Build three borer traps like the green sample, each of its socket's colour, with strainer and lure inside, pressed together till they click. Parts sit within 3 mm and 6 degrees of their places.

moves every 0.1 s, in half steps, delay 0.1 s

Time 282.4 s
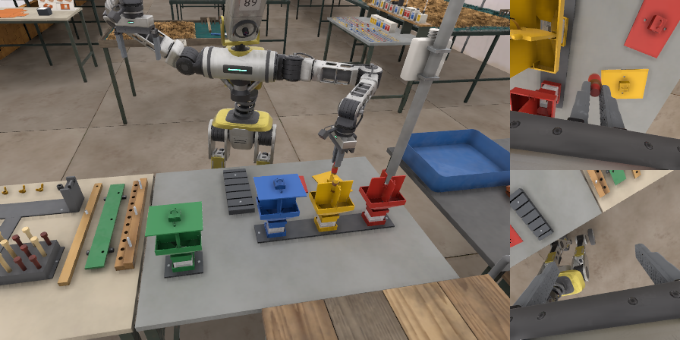C538 R408587510500600500401500511110e373566563 L583662468499600500482500598015e614607533

L576436458
L576436458e488476476
L579438457e486476472
L579442457e483480464
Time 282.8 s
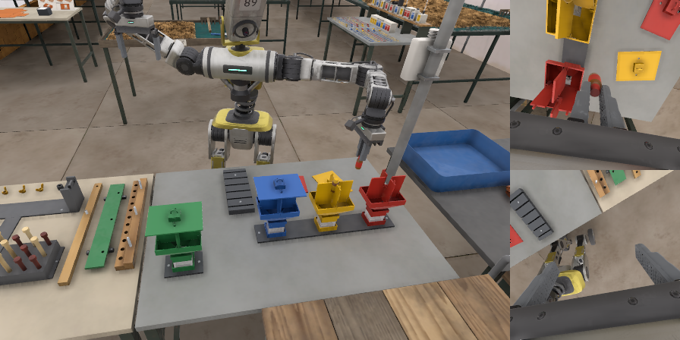C538 R408587510500600500401500511110e373566563 L599648458499600500482500598015e613603530

L576456458e477480457
L572472460
L560498465
L544520476
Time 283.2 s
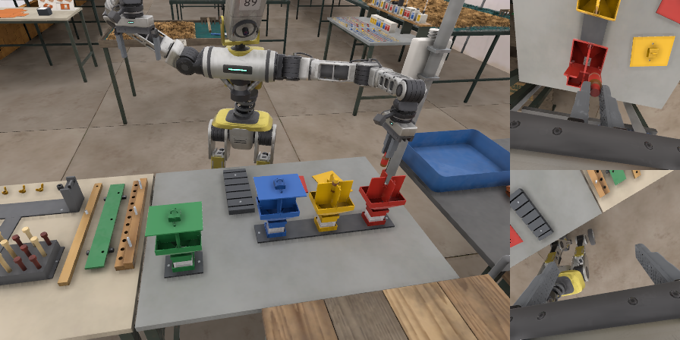C538 R407587510500600500401500511110e373566564 L615639450499600500482500598015e608599521

L527534485
L511536493
L502524497
hold
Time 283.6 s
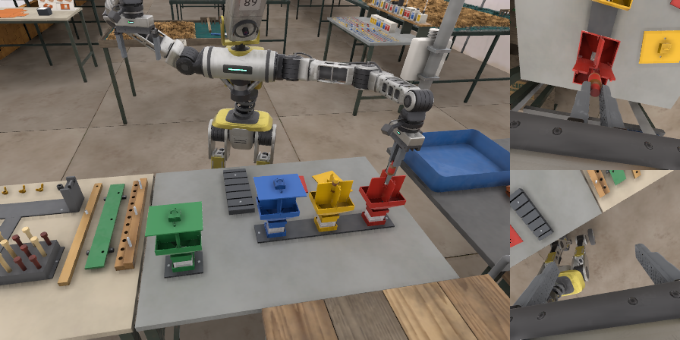C538 R408587510500600500401500511110e373566564 L620646447500600500482500598015e606600517

hold
L500500500
hold
hold
L500500503
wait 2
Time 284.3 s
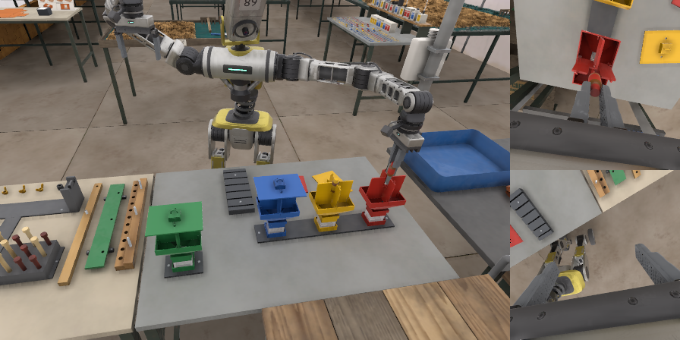C538 R408587510500600500401500511110e373566563 L620647447500600500482500598015e606601517

hold
L498502499
L498506496
L500512497
L500516500
L499522502
